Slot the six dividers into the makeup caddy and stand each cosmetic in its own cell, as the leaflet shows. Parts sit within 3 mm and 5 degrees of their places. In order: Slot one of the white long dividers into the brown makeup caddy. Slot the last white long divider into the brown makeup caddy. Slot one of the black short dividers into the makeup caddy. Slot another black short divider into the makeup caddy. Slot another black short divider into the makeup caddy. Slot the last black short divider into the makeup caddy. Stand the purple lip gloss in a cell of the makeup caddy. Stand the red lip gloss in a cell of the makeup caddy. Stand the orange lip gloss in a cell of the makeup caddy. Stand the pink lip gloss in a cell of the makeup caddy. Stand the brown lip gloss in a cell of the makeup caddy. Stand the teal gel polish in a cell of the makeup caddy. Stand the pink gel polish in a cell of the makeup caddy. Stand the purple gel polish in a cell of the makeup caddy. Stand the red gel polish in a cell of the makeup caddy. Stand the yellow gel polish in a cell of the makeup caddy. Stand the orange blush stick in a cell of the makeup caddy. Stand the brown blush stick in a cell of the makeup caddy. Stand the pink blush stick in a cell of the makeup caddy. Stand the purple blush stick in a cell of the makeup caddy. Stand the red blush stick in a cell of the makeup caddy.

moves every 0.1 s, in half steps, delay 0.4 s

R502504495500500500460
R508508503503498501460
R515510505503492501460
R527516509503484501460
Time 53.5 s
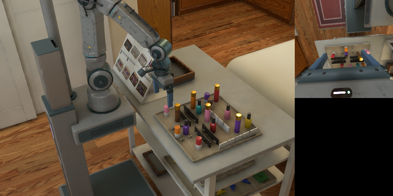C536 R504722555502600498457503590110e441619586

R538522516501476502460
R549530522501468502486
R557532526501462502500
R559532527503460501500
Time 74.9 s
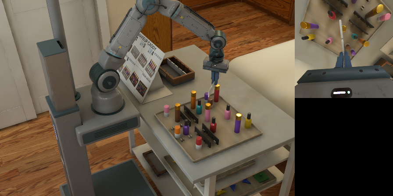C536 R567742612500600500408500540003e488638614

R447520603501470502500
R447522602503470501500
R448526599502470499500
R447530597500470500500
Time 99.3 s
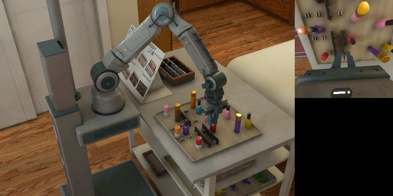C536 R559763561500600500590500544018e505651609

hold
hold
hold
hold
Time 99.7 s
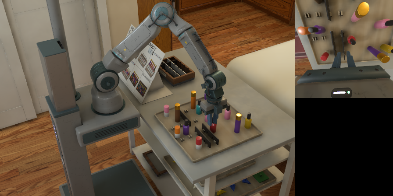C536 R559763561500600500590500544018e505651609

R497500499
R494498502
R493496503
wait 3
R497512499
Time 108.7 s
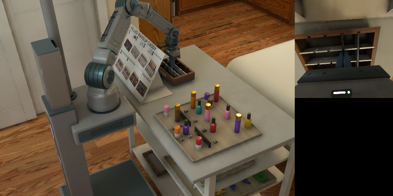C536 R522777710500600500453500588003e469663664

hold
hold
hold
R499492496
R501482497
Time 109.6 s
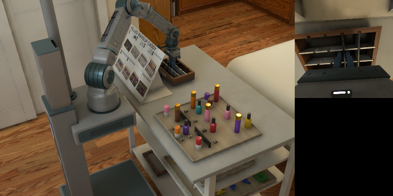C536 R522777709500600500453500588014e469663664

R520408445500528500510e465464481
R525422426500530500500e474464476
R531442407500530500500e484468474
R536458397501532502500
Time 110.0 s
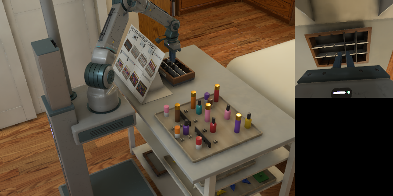C536 R523763707500600500457500590014e466656660

R538472391499532503500
R537480390498530501500
R535484388498530501500
R532486387500530500500
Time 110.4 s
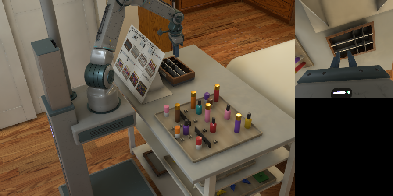C536 R528748692501600500476500597024e463645651

R531488385500532500500e494488483
R531490385500532500500e495490487
R528494387498530501500
R527498385498530501500
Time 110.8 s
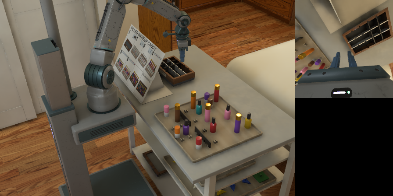C536 R535743670500600500498500600024e465639642

R526502383500530500500
R524504384500532500500
R522506383500532500500
R518508384500530500500
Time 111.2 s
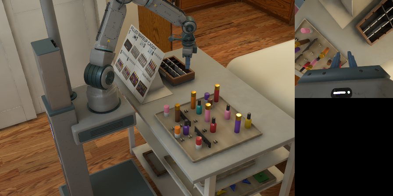C536 R540741647500600500520500598024e468636635

R516512385500530500500e506500493
R515516383498530501500
R516518385498532501500
R514520384500532500500
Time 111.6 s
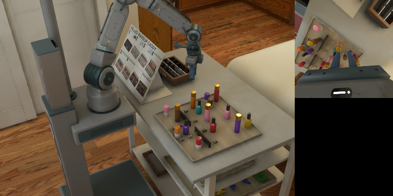C536 R544741623500600501541499591024e473635628

R511524382500532500500
R507526384498530501500
R508528386498530501500
R506532386500530500500
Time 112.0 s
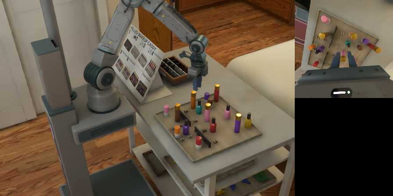C536 R546743600500600500560500580024e480636623

R506544393500532500500
R504562404500530500500e535528491
R503576428500528500500
R500578455499522498500
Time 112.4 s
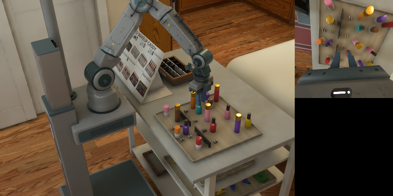C536 R547748577500600500576500565024e490640616

R496564478497516499500
R492540495
R487516505499502498500
hold
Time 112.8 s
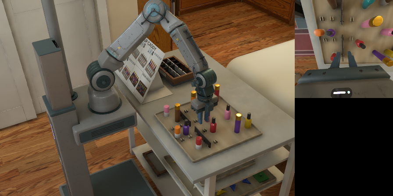C536 R549762559499600501588500548024e503649608

hold
hold
hold
hold
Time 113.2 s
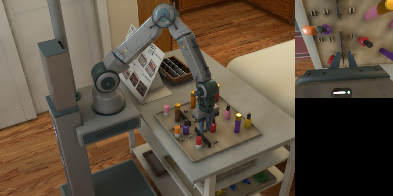C536 R549770558499600500590500544024e505651607

R503506492
R502506493
R500506494
hold
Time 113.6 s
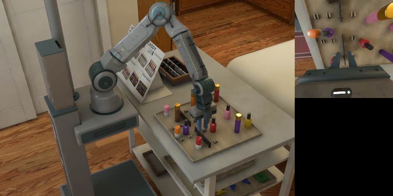C536 R548769559500600500590500544024e505651607

hold
hold
hold
hold
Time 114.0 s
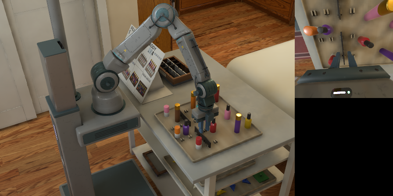C536 R549770557499600500590500544024e505651607

hold
hold
hold
hold
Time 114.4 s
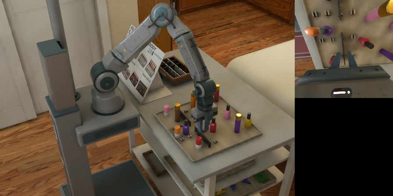C536 R549770557500600500590500544024e505651607

R496500500
R494498500
R494498500
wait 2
R497514499
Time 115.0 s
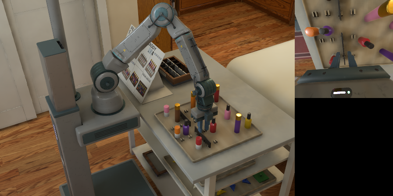C536 R548770558500600500590500544024e504650607

R497526499
R497544497
R497552497
R497546499
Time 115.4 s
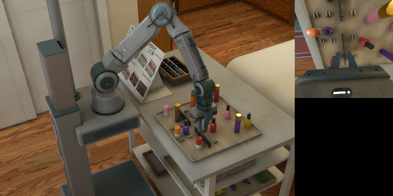C536 R548769558500600500590500544024e504650607

R497528499
R499512496
hold
hold
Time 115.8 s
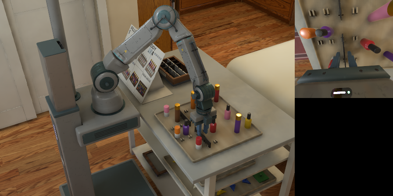C536 R548777558500600500590500544024e508654605

R497502499500500500476
hold
hold
hold
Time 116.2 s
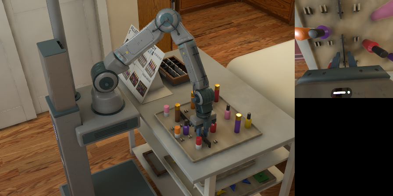C536 R548780558500600500590500544024e509655604

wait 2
R497490499
R497474499
R496444501500498500500
R497420508500494500500
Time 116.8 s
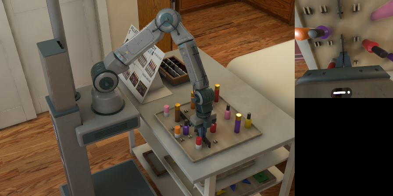C536 R548780558500600500590500544003e509655604

R495406526500484500500e454462543
R490406547500474500500e445460547
R486420570500468500500e439462549
R485434585500466500500e441468548
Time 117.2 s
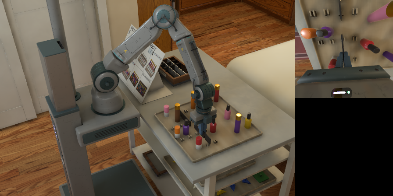C536 R547772558500600500589500545003e506652606

R484452598500466500500e446476548
R483464607500466500500e451484546
R479472608501468502500e456490542
R482472610501468502500e461494538
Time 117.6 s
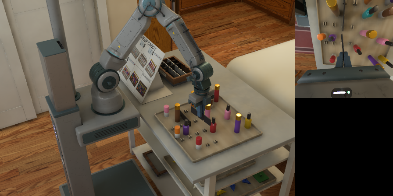C536 R546754569500600500580500560003e492641612

R482476610502468499500e467498538
R482480610502466499500
R482484610500466500500
R484486609500468500500
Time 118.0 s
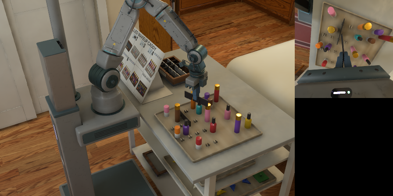C536 R543747591500600500564500577003e477633619

R484490609501468502500
R487494607503468501500
R490500604503466501500
R494504603503468501500
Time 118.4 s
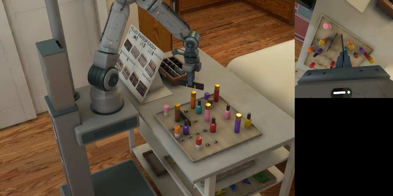C536 R539742615500600499544500590003e467630623

R498508601501468502500e482520554
R498512601503468501500e476522556
R485512608503466501500
R479512613502466499500
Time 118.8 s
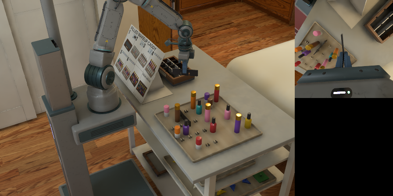C536 R534740639501600499522501598003e464631628

R479514613500466500500
R480518610500468500500
R487524606502468499500
R486530604502468499500
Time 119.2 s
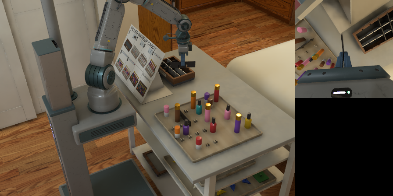C536 R533742660500600500499500600003e463635636

R484548598502466499500
R487566584501468502500
R493578554501474502500e504564567
R496576529502480499500e502558557
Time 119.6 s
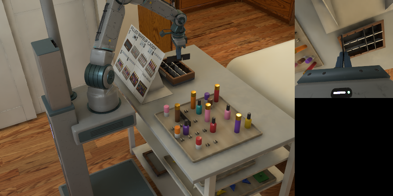C536 R529746684500600500476500597003e463640644

R498556511502488499500e497542542
R500534500
R503514497
hold
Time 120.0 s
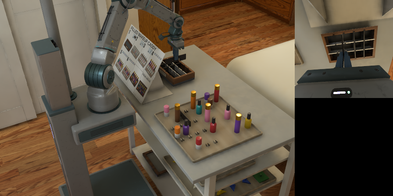C536 R527759699500600499456501590003e466650654

hold
hold
hold
hold
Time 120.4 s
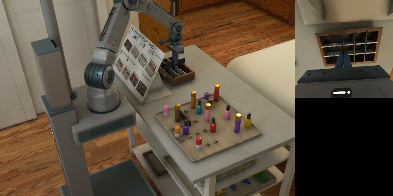C536 R527765700500600500453500588003e468654657

R503502497
R505502496
hold
hold
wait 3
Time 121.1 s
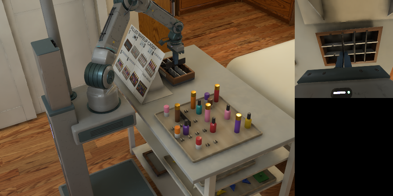C536 R527765700500600500453500588003e468654657

hold
R497510497
R495518498
R495524498
R499524498
R501528497
R501530497
R501536497
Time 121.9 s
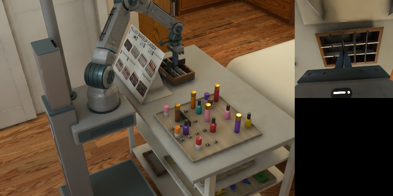C536 R526766700500600500453500588003e469654658

R501540497
R501536497
R501524497
R501512497
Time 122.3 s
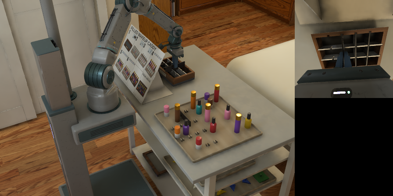C536 R526771700500600500453500588003e470657659

hold
hold
R501508497502500499511
hold
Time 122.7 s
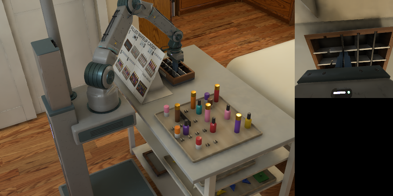C536 R526778700500600500453500588003e472660661

hold
hold
R501494497
R501482497
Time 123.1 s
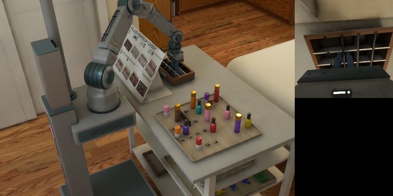C536 R526778700500600500453500588014e472660661

R502460495500502500500
R503436490500508500500
R510420477500518500500
R522416455498528501500e467472491
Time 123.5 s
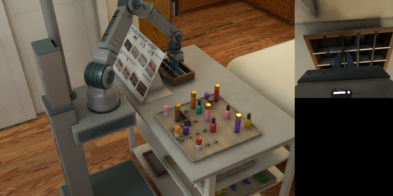C536 R526778700500600500453500588014e472660661

R536428433499534503510e476476488
R545446416501538502500
R552460405500538500500
R552466401500538500500
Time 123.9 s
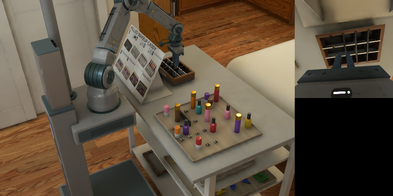C536 R528764697501600500461500592014e469654657

R548470401498538501500
R543472398500538500500
R537476396500538500500
R533480391500538500500
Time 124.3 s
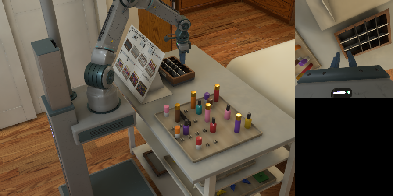C536 R536753681501600500486500599024e469647649

R526486388499538503500e492490490
R518490389498538501500
R509498388500538500500
R500502387500538500500
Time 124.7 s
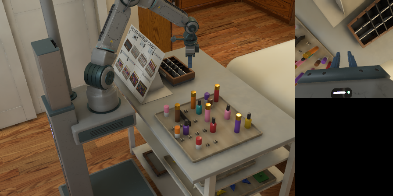C536 R544747660501600501513499599024e472642642

R495508384500538500500
R487512387498538501500
R480518390498538501500
R471522391500538500500e484486491
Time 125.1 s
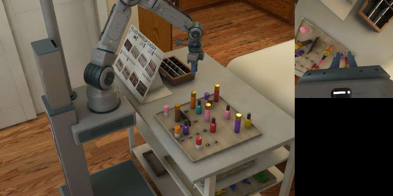C536 R547745637500600500539499592024e475640636

R468528392500538500500
R467532395501538502500
R469544403499536503500
R474562414498536501500
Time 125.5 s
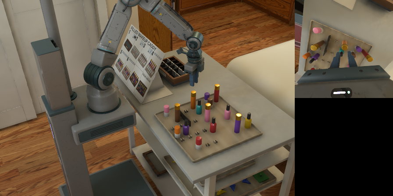C536 R543747615500600500563500578024e477637629

R480576435498534501500
R486580458500528500500
R494566479500518500500
R499544492
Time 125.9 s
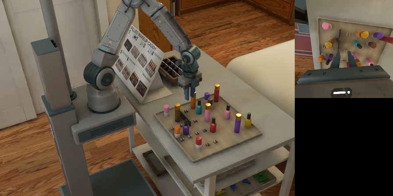C536 R536754595500600500581500559024e481637623

R499522498
R498510501
hold
hold
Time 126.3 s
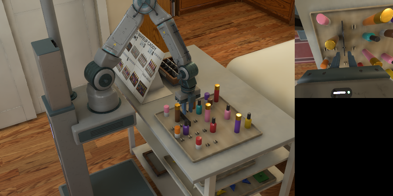C536 R533768587500600500590500544024e492643620

hold
hold
hold
R492498501
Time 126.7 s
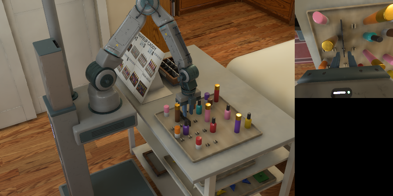C536 R534770587500600500590500544024e493644620

R490498502
hold
hold
hold
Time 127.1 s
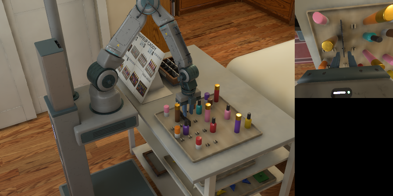C536 R534770587500600500590500544024e491643621

hold
R495514498
R497528497
R499544496500502500500
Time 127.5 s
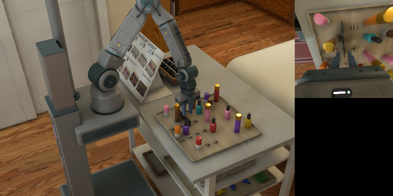C536 R533769588500600500590500544024e489641621

R501550497e545546517
R501544497
R499530498
R499514496
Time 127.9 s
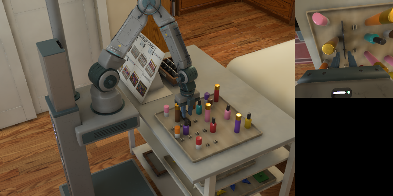C536 R533773588500600500590500544024e490642621

hold
hold
R496502500500500500476
hold
